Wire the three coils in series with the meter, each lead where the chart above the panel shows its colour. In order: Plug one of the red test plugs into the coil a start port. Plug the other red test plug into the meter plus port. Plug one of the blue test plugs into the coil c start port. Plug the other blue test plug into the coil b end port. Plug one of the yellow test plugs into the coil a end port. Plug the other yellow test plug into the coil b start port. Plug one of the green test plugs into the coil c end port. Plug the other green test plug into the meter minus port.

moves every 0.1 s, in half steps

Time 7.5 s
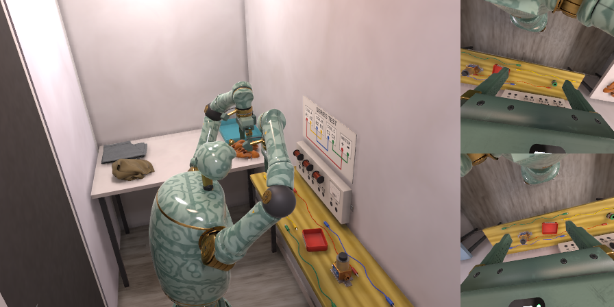C527 R524675524501600500479500598110e521652459 L503670588499600500479499598110e471652641

hold
R498496499 L498496499
R496486499e492486499 L496486499e490486497
R496476499e486472498 L496476499501500498500e485472495
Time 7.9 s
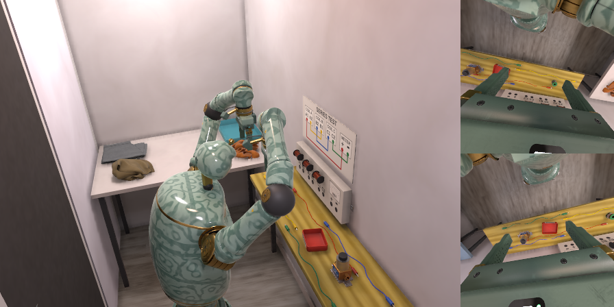C527 R524673524500600500479500598110e520651459 L503668587500600500479500598110e471651641

R494464498501500498500e484462497 L494466498e483460494
R494456498e482456498 L494458498e474450489
R498450499e477450501 L496450499e454436479
R500450500e476450503 L492444499501500498500e454438481
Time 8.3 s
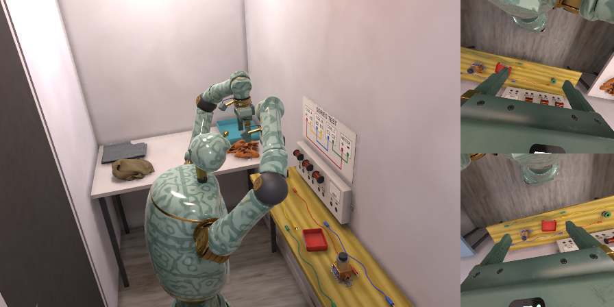C527 R523663524501600501479500598110e516641458 L502658587500600500479500598110e464639638

R498452499e480450502 L482442496501500496500e465446491
R497456501e485454501 L480448496501500496500e475452494
R500454500e485454501 L480446496501500496500e476454496
R500454500e485454501 L480446496501500496500e476454496
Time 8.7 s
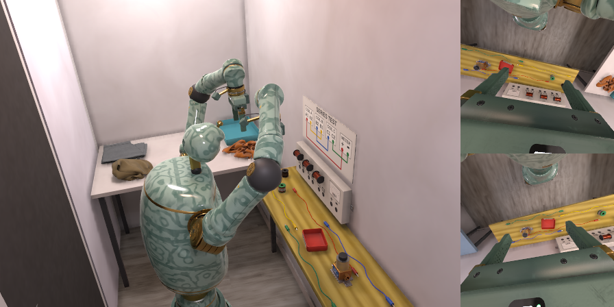C527 R523652524501600500479500598110e512630459 L497646586504600501479500598110e457628636

R498456499e487456500 L480446496501502496500e476454496
R500454500e487454502 L478444497501502496500e476454496
R502456501e487454502 L480446498501500496500e478454497
R500456500e487454502 L482446496503500497500e478454495
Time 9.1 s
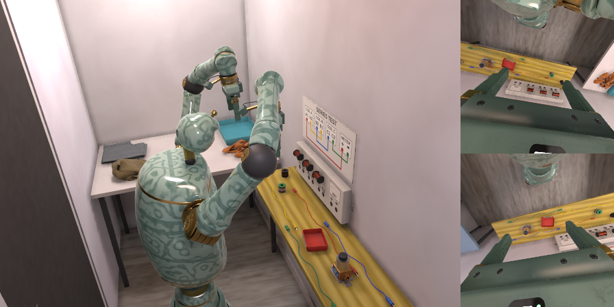C527 R523643524501600500479500598110e509619459 L493634585507600502479500598110e452617635

R500456500e489456501 L484450497e481454494
R501454498e489456503 L484446497501500498500e480454496
R500458500e491456501 L484448497501500496500e482454496
R500458500e491456503 L484448497e482454496
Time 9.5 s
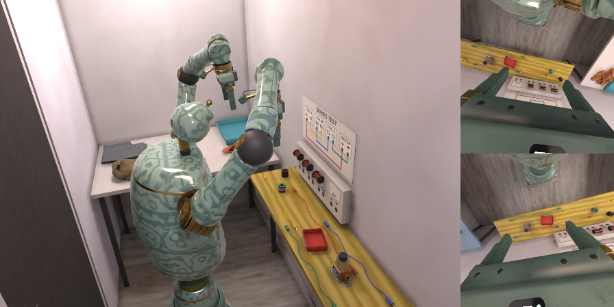C527 R523633524501600500479500598110e507609459 L490623585510599502479500598110e448606634

R502456501e491456503 L486450498501502498500e484454497
R502460501e493458502 L488454498501502498500e484456497
R502470501e499464497 L490466499e491460501
R502482501e499476497 L494478498501500498500e495474503
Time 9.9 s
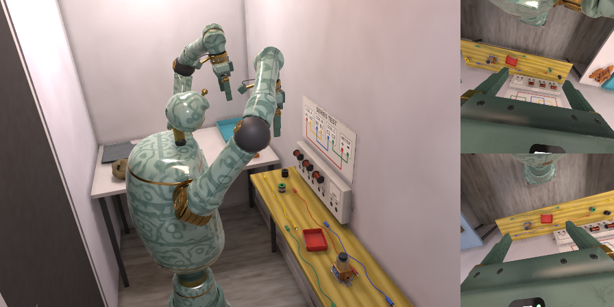C527 R524625524501600500479500598110e506600460 L487614584511599503480500598110e445596634

L498490499
R501498498499500502500
hold
hold
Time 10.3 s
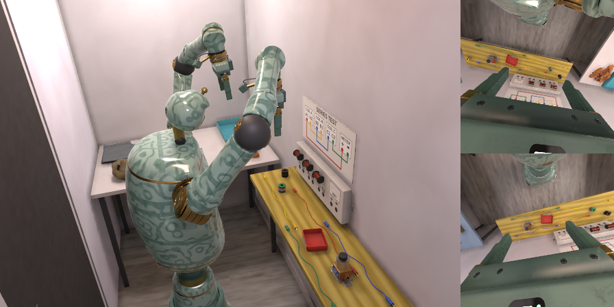C527 R524625524500600500479500598110e506599460 L487614584512599503479500598110e445595634

hold
B501500499
L500498500 B506498494
B512496487
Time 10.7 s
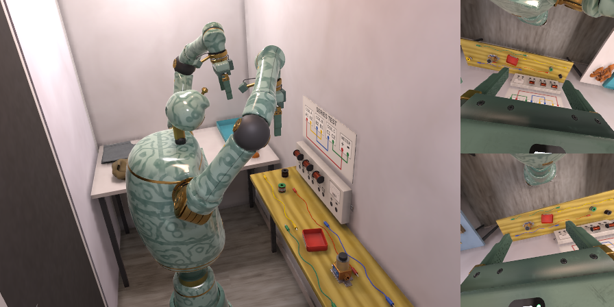C527 R525625523501600500480500598110e506599459 L489614584512599502481500598110e446595634

B518495482
R507500498 B523493478
B525492475
B525492474
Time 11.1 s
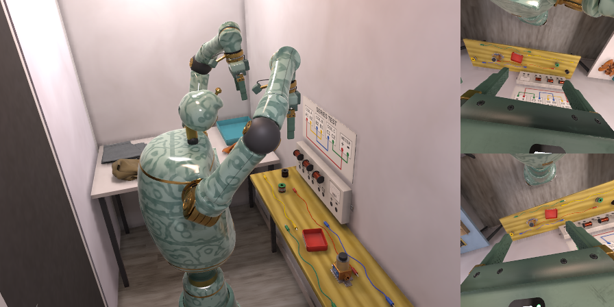C527 R536625516500600500487500599110e511599454 L504614579512599502488500599110e463595632

B523493476
B520495481
B514496486
B507498493
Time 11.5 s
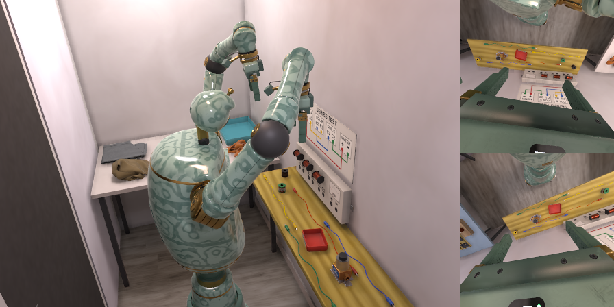C527 R543625510500600500493500600110e515599449 L515614574512599501493500600110e478595630

hold
hold
hold
hold
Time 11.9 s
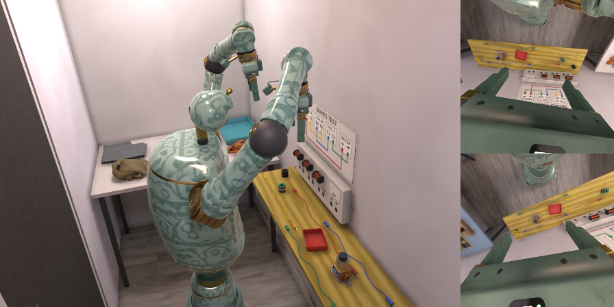C527 R542625510501600500493500600110e515599449 L514614574512599501493500600110e478595629

hold
hold
hold
hold
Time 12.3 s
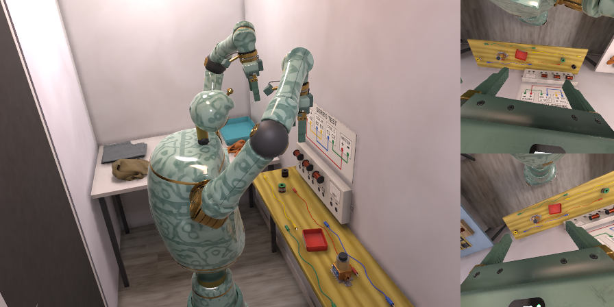C527 R542625510500600500493500600110e515599449 L514614574512599501493500600110e479595629

hold
hold
L500500500
L504504501
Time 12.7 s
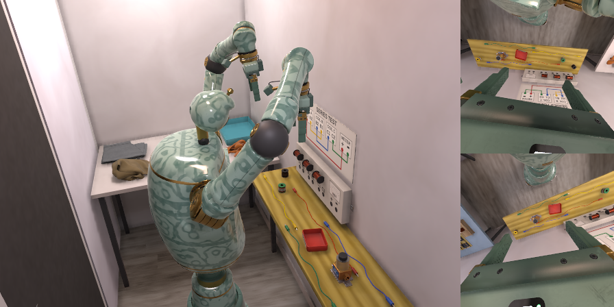C527 R542625510500600500493500600110e515599449 L514614574512599501493500600110e479595630

L514510501498502502500
L524516500496504501500
L533524498491504503500e520512512
L541532497489504502500e522516514
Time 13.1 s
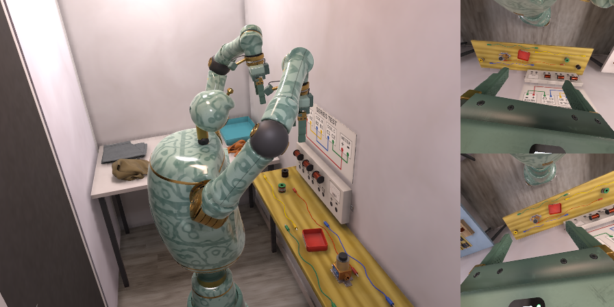C527 R542625510500600500493500600110e515599449 L520618574510599496495504600110e482597631

L546540494487504504500e532522516
L551548489483506505500e537528519
L555556486479504506500e541534522
L558564480475502506500e542540524
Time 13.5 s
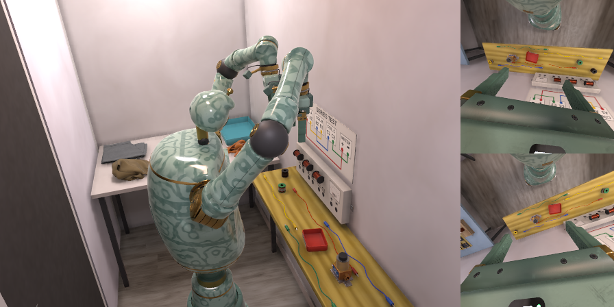C527 R542625510500600500493500600110e515599449 L532630571505598482498518598110e490603635

L558570474470500507500e542546526
L553574467466496510500e542552528
L549578462459492513500e541560532
L548580458454486516500e537566533
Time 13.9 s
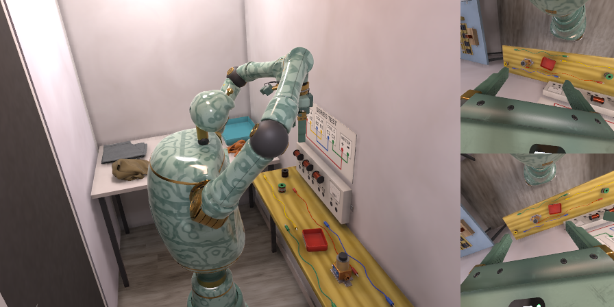C527 R542625510500600500493500600110e515599449 L544647564498590456492543590110e500614641

L545580455452480520500e533570532
L541578455449474521500e529576532
L538574456449466525500e521580532
L539570462448460529500e515584531
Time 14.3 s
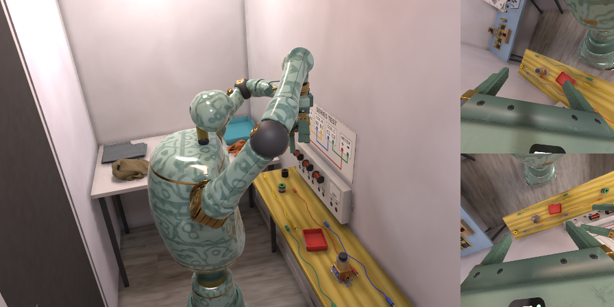C527 R542625510500600500493500600110e515599449 L553664554497567426464569563110e506630648

L540570471449454534500e507582530
L542572481451448536500e499582528
L543574496454444539500e489576528
L543580510458440541500
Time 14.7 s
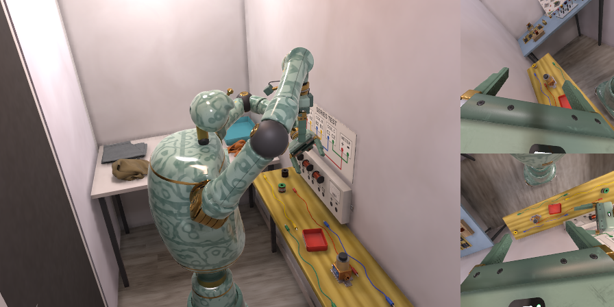C527 R542625510500600500493500600110e515599449 L563680551516538409428567516110e507648653

L540588526464436544500
L534598539468434545500
L525606551474432544500
L513612561480434545500
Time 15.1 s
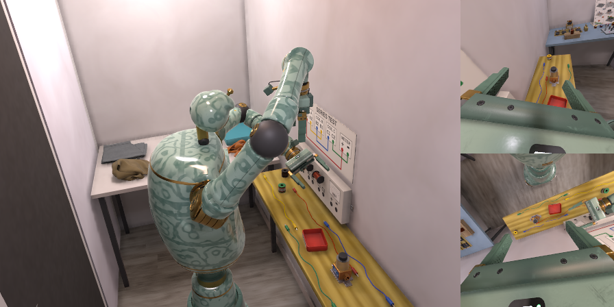C527 R542625510500600500493500600110e515599449 L570702560549529418415537463110e501663658

L500614569484436544500
L485616572491440541500
L472614576495444538500
L462606576500448536500e461528511
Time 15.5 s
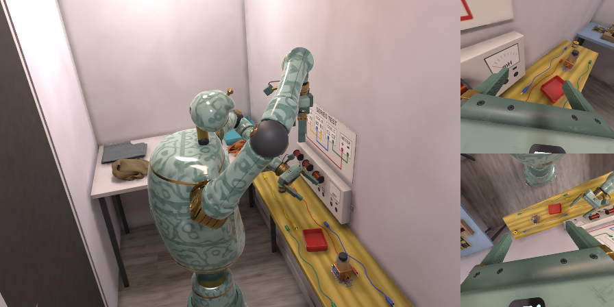C527 R542625510500600500493500600110e515599449 L566727576570543442433508426110e493671661

L454596573504452533500e464526508
L447586566505458529500
L447574559506464525500
L448562554508468524500
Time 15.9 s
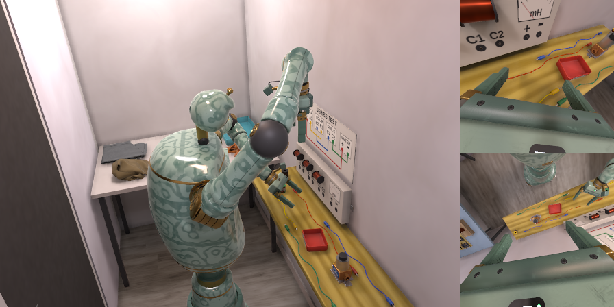C527 R542625510500600500493500600110e515599448 L555745590572560466458499409110e485676663

L453548544509474520500
L459538535507480516500
L469526525504486511500
L481516517503492507500
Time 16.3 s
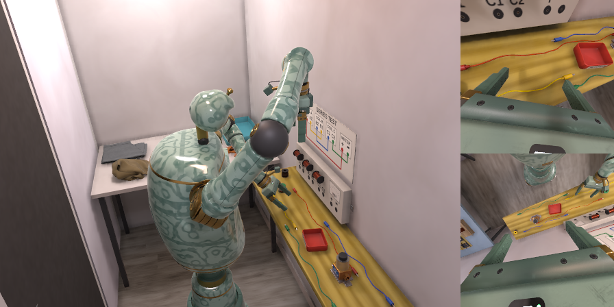C527 R542625510500600500493500600110e515599448 L547753597569569479471499404110e482677664

L490506508502496502500
hold
L500500498
L500500498
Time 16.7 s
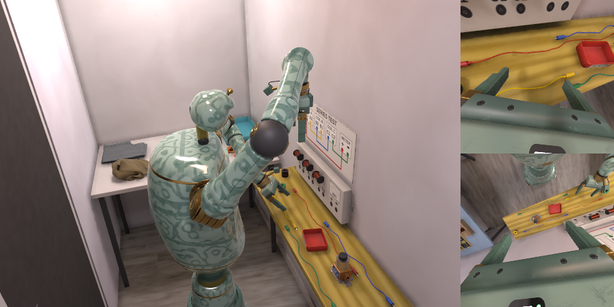C527 R542625510500600500493500600110e515599448 L546753598569569480472500404110e481677664

hold
L501498504500496500460
L504498511500490500460
L509498520500480500460
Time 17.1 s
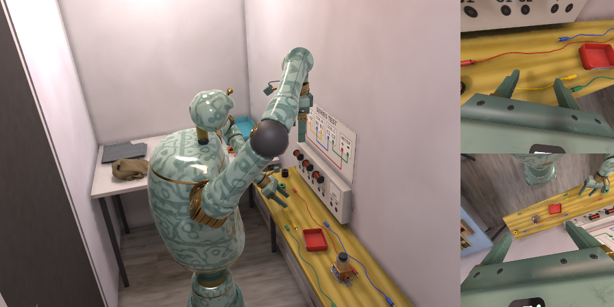C527 R542625510500600500493500600110e515599449 L547753599570569484478500403056e481677664

L511498526500472500464
L514498533500466500500
L516498537500464500500
L514498537502464500500
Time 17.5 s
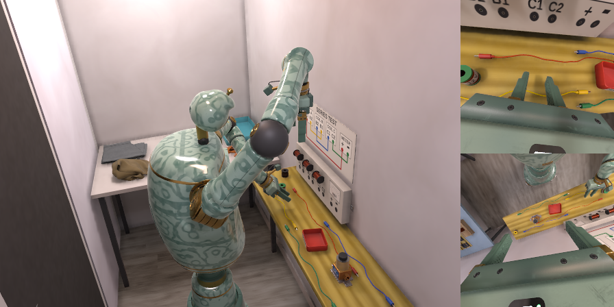C527 R542625510500600500493500600110e515599449 L550753607572570502503500400034e483679663

L514498535502464500500
L516496537500464498500
L514498537500464498500
L512498537500462500500
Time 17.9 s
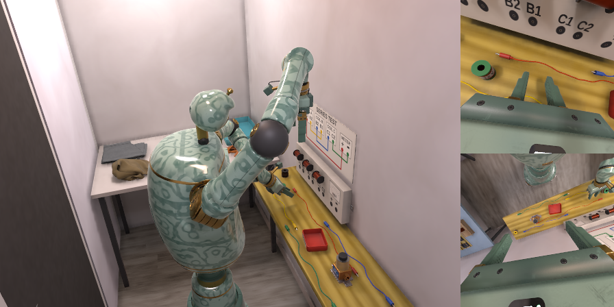C527 R542625510500600500493500600110e515599449 L554753615569569522530500405034e486682661

L512496535500462500500
L512496535502464500500
L512498537502464500500
L512498537500464500500
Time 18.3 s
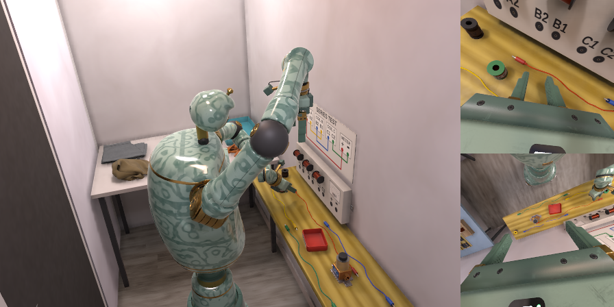C527 R542625510500600500493500600110e515599449 L556752623560569540556500417034e490684659

L510498534500464500500
L510498534500464500500e524506488
L510498534500464500500
L510498534500464500500
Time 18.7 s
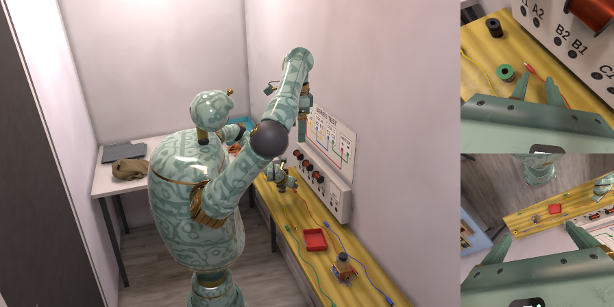C527 R542625510500600500493500600110e515599449 L559752631547570555576500435034e495686657

L508498534500464500500
L508498534502462500500
L509500530502464500500
L508504526500464500500
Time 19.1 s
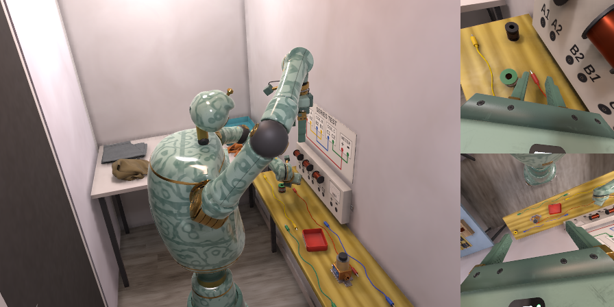C527 R542625510500600500493500600110e515599449 L561752638529570566591501459034e499688653

L506508523500464498500
L503514519500464500500
L502518513500466500500
L501518508502472500500
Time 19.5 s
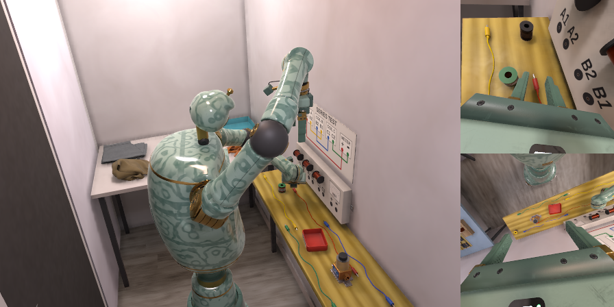C527 R542625510500600500493500600110e515599449 L562756642511569571599500484034e505691649

L501516504502478500500
L500510500500486500500
L500504500
hold
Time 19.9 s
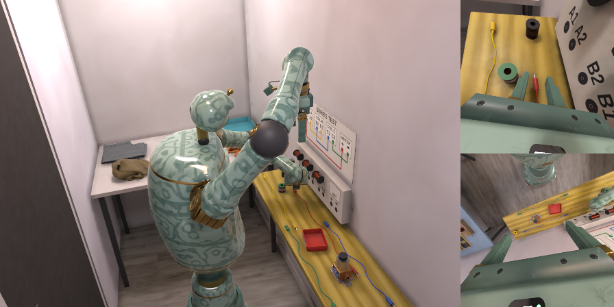C527 R542625510500600500493500600110e515599449 L562758642505569572600501493034e507693646

hold
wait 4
L503514496500500498495
L505530495500498498500
L505530495500498500500
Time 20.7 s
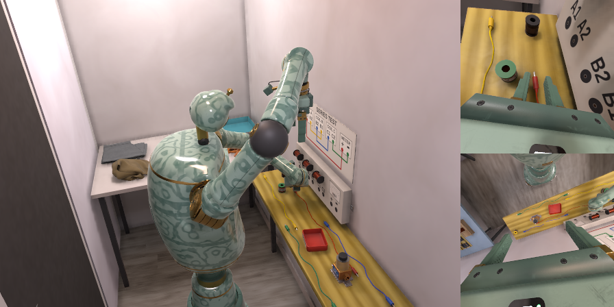C527 R542625510500600500493500600110e515599449 L563761642505569572600500494029e508695644

L503524496
L500520498
L498516500
L500510500
